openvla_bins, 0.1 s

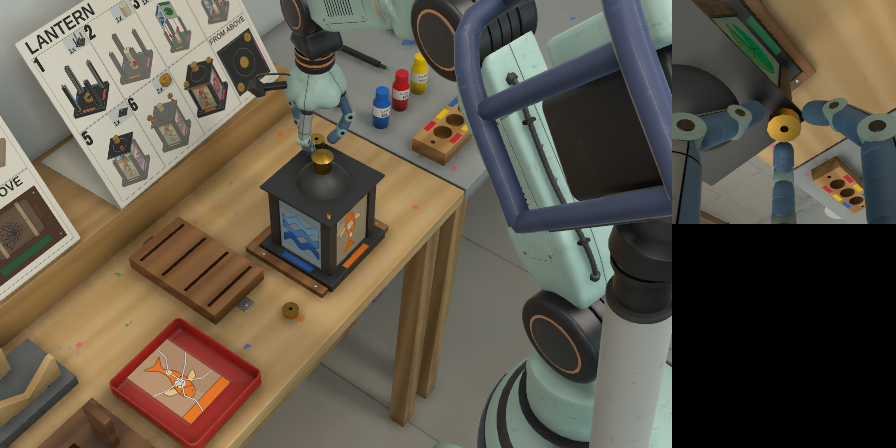R -32 -139 1367, -1 66 75, 33 -71 63, 35, tips 0 -26 146, 22 12 146, -22 12 146. Base. Camera 1099, 0 -67 -74

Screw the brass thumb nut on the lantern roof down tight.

128 128 128 128 100 97 63 128 128 128 128 128 128 128 128 128 128 128 128
